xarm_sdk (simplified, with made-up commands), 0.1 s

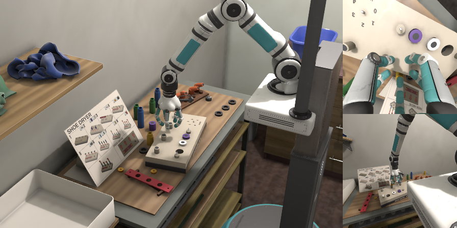R 518 205 126, 0 0 -100, 36 93 0, 48, tips 0 -32 147, 31 -10 146, 19 26 147, -19 26 147, -30 -10 147. Base. Camera -364 1903 1370, 39 -75 -53, -89 -46 0
arm.set_servo_cartesian([518.3, 204.6, 126.0, -179.7, -0.1, 158.8])
arm.set_gripper_position(260)
arm.move_thumb(0.0, -32.4, 146.9)
arm.move_index(30.8, -10.2, 146.5)
arm.move_middle(18.7, 25.6, 146.5)
arm.move_ring(-18.9, 26.3, 147.0)
arm.move_little(-30.5, -9.8, 146.8)
base.move(0.0, 0.0, 0.0)

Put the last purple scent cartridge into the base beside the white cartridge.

arm.set_servo_cartesian([565.9, 184.5, 124.7, -179.9, 0.0, 161.3])
arm.set_gripper_position(261)
arm.move_thumb(0.0, -32.8, 146.9)
arm.move_index(31.2, -10.3, 146.4)
arm.move_middle(19.1, 26.2, 146.4)
arm.move_ring(-19.3, 26.8, 146.4)
arm.move_little(-30.0, -9.7, 146.4)
